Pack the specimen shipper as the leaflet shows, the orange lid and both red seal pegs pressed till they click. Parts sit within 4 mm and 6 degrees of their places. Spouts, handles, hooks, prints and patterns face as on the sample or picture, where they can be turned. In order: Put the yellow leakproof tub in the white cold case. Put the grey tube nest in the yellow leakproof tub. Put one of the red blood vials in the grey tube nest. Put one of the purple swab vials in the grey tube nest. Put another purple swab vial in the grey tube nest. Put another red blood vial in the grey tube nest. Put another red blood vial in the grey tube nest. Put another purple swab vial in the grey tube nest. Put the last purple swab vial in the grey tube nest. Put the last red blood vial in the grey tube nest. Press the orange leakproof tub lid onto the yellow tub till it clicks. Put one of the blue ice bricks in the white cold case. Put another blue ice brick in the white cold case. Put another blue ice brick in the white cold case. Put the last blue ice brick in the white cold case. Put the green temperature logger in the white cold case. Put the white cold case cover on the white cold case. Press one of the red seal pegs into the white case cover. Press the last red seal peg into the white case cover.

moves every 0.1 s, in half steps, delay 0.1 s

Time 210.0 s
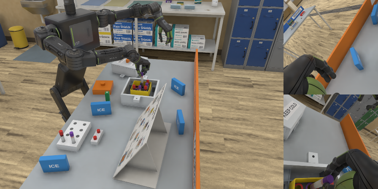C534 R502679564502600503567497574009t515534624i524559625m506559625r490543556l478542551e418626511 L541644615501600501423500564030t515476625i523431626m506431625r490460566l478461559e494616698

R498508501
R496512501
R496512501
R496510499
hold
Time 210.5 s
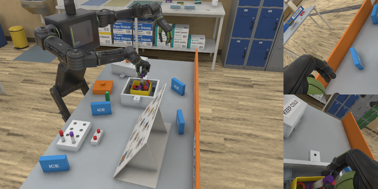C534 R502682565501600502567498574009t515534624i524559625m506559625r490543556l478542551e419628512 L541644615501600501423500564030t515476625i523431626m506431625r490460566l478461559e494616698

hold
hold
R498502501t501511497i498492497m500496499
R498510501
R498520501
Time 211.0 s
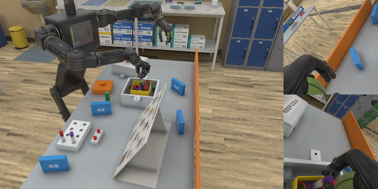C534 R502683565501600502567498574010t515534624i524559625m506559625r490543556l478542551e419628512 L541644615501600501423500564030t515476625i523431626m506431625r490460566l478461559e494616698

R498526499
R496526499
R496524499
R496516501498500499500
R498510501
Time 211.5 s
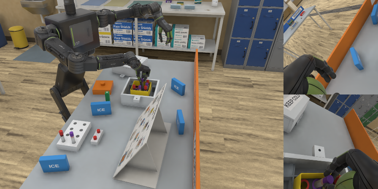C534 R502690564501600502567498574010t515534624i524559625m506559626r490543556l478542551e419632513 L541644615501600501423500564030t515476625i523431626m506431625r490460566l478461559e494616698

R498504501
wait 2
R496500499t501509497i498494498m500497498
R496502499t500503499i499498499m500499499
R498500499t500499500i500501500m500501500
R498498499t500497500i501503500m500503500
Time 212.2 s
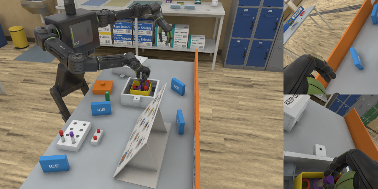C534 R502692565501600501567498574011t515533624i524559625m506559625r490543556l478542551e419633513 L541644615501600501423500564030t515476625i523431626m506431625r490460566l478461559e494616698

R498490499t500495500i500505500m500505500
R496478499t500498500i500502500m500503500r500499502l500499501
R496458499t500493500i500508500m500508500l500498504e503474495
R493442496m500507500r500498506l500499503e499464490
R480434475500504500500r500500504l501499505e482464474
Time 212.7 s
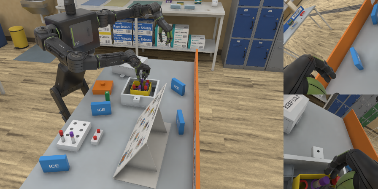C534 R502686564502600501567498574024t514527624i524566625m506566625r490542558l478540553e419630512 L541644615501600501423500564030t515476625i523431626m506431625r490460566l478461559e494616698

R461436453501510502500t501498500r500499503l501499504e462466457
R448454430500514500500i499500500r500500502l501499504e442472444
R438476418500516500500r500500502e428482442
R434492411501516502500r500500502l500500502e419492445
R432500412501516502500r500500502e417498452
